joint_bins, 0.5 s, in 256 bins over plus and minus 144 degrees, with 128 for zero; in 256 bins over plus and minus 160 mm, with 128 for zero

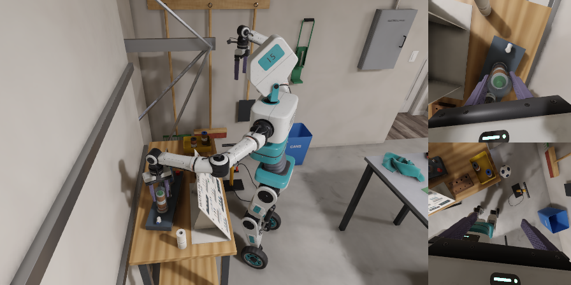R joints 161 31 -116 82 -33 114 -130, 328 -188 541, 0 0 -100, 0 -100 0, 128. L joints 89 79 -90 69 -90 89 135, 423 611 138, 0 1 -100, 59 81 1, 59. Torso joints 400. Base. Camera -220 1298 1105, 36 -74 -57, -89 -45 1

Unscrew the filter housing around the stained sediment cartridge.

128 128 128 128 128 128 128 255 127 128 129 128 128 128 114 147 128 128 128 128
